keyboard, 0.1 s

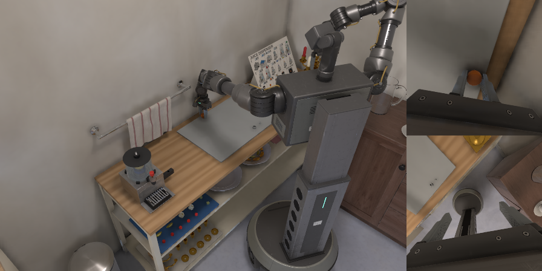R 595 919 1568, 0 100 0, 97 0 24, 110. L -49 1321 1686, 0 100 0, -70 0 71, 31. Base. Camera 2094, -2 66 75, 100 4 0

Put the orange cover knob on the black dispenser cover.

L> d4 r10 s4 x6
